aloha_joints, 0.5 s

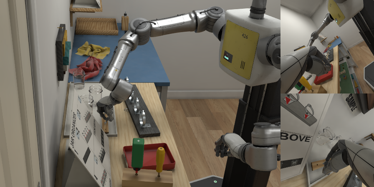R joints 80 30 -98 63 -114 87 -64, 676 -190 70, -15 -8 -99, 44 -90 1, 0, tips 18 42 123, 19 60 124, 7 47 74, -11 44 65. L joints 7 79 -13 104 143 -74 -87, 432 372 193, -3 -47 -88, 6 88 -48, 0, tips 19 -53 132, 24 -61 136, 6 -49 132, -11 -55 131. Torso joints 817. Camera 1207 1177 968, -41 -79 -46, -90 43 6
[0.129, 1.375, -0.235, 1.823, 2.495, -1.300, -1.514, 0.00, 0.019, -0.053, 0.132, 0.024, -0.061, 0.136, 0.006, -0.049, 0.132, -0.011, -0.055, 0.131, 1.393, 0.527, -1.707, 1.099, -1.991, 1.524, -1.115, 0.00, 0.018, 0.042, 0.123, 0.019, 0.060, 0.124, 0.007, 0.047, 0.074, -0.011, 0.044, 0.065, 0.817]

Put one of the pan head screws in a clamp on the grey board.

[0.129, 1.375, -0.235, 1.823, 2.495, -1.300, -1.514, 0.00, 0.021, -0.074, 0.121, 0.021, -0.042, 0.128, 0.006, -0.047, 0.131, -0.011, -0.055, 0.131, 1.500, 0.784, -1.701, 1.463, -1.927, 1.650, -0.965, 0.00, 0.019, 0.046, 0.121, 0.020, 0.057, 0.122, 0.007, 0.047, 0.074, -0.011, 0.044, 0.066, 0.817]
